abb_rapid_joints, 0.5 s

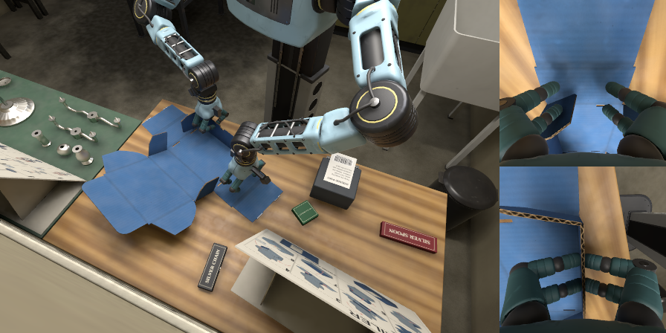R joints 38 32 -87 114 40 -85 -96, 284 -59 35, 1 0 -100, -100 1 -1, 0, tips 19 -8 106, 19 6 103, -19 6 103, -19 -7 103. L joints 75 47 -120 109 66 -50 -109, 361 165 33, -1 -12 -99, 100 -1 0, 58, tips 19 37 119, 19 -37 119, -19 -37 119, -19 36 119. Torso joints 788. Base. Camera 662 478 776, -40 -37 -84, -69 73 0
T_ROB_R: MoveAbsJ [38.4,31.7,-87.2,113.5,39.5,-85.1,-96.3], vmax, fine, tool0;
T_ROB_R: g_MoveTo 0.0;
T_ROB_R: Set_thumb [18.5,-7.8,105.6];
T_ROB_R: Set_index [18.6,6.0,103.1];
T_ROB_R: Set_middle [-18.6,6.4,103.5];
T_ROB_R: Set_ring [-18.6,-6.6,103.1];
T_ROB_L: MoveAbsJ [75.1,47.0,-119.6,109.1,66.2,-50.3,-109.3], vmax, fine, tool0;
T_ROB_L: g_MoveTo 57.6;
T_ROB_L: Set_thumb [18.6,36.7,119.0];
T_ROB_L: Set_index [18.6,-37.1,118.8];
T_ROB_L: Set_middle [-18.6,-37.2,118.9];
T_ROB_L: Set_ring [-18.6,36.5,119.2];
Set_torso [788.2];
Set_base [0.0,0.0,0.0];

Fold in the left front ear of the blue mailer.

T_ROB_R: MoveAbsJ [38.3,31.5,-87.4,113.0,39.5,-84.9,-96.5], vmax, fine, tool0;
T_ROB_R: Set_thumb [18.5,-5.6,105.3];
T_ROB_R: Set_index [18.6,-2.6,97.3];
T_ROB_R: Set_middle [-18.6,-2.5,95.7];
T_ROB_R: Set_ring [-18.6,2.4,96.2];
T_ROB_L: MoveAbsJ [73.5,31.1,-118.8,104.5,63.5,-57.9,-95.8], vmax, fine, tool0;
T_ROB_L: Set_thumb [18.6,36.9,119.0];
T_ROB_L: Set_index [18.6,-37.6,119.2];
T_ROB_L: Set_middle [-18.6,-36.2,118.9];
T_ROB_L: Set_ring [-18.6,36.8,119.6];
Set_base [0.1,0.0,0.0];
